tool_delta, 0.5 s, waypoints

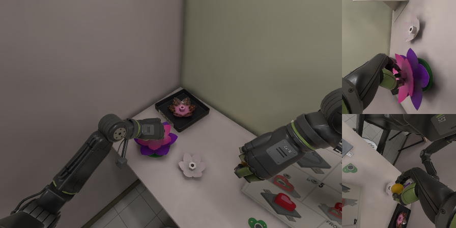R 199 398 183, -2 92 40, -82 21 -54, 28, tips 15 26 124, 24 69 125, 7 69 126, -10 43 56, -22 41 51. L -63 558 379, -2 85 53, -100 0 -3, 12, tips 16 -27 124, 15 -63 125, 7 -45 63, -10 -43 55, -22 -42 51. Base. Head 7 49. Camera 1418, 0 75 66, 100 0 0

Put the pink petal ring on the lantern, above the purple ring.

R500500500500500500485t501512497i498493498m500496499r500500500l501499501 L501499502500500500488t500495499i500504499m500500500r500500500l500500500 B500500500
